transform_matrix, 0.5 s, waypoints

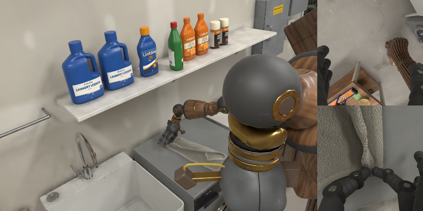R 664 -559 34, 29 14 -95, 61 74 30, 1, tips 0 -9 144, 23 78 145, 0 10 146, -23 84 143. L 425 601 761, 0 0 -100, 0 -100 0, 126, tips 0 76 145, 23 -74 147, 0 -74 147, -23 -74 147. Camera 492 858 1129, 14 -86 -50, -99 -10 -10
right matrix: -0.739 0.608 0.291 0.664 0.661 0.736 0.142 -0.559 -0.128 0.297 -0.946 0.034; gripper: 0.001; thumb: 0.000 -0.009 0.144; index: 0.023 0.078 0.145; middle: 0.000 0.010 0.146; ring: -0.023 0.084 0.143
left matrix: 1.000 0.001 0.000 0.425 0.001 -1.000 0.000 0.601 0.000 0.000 -1.000 0.761; gripper: 0.126; thumb: 0.000 0.076 0.145; index: 0.023 -0.074 0.147; middle: 0.000 -0.074 0.147; ring: -0.023 -0.074 0.147

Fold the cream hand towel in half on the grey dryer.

right matrix: -0.739 0.607 0.293 0.665 0.662 0.736 0.142 -0.558 -0.130 0.299 -0.945 0.034; gripper: 0.000; thumb: 0.000 0.005 0.137; index: 0.023 0.077 0.145; middle: 0.000 -0.012 0.135; ring: -0.023 0.087 0.141
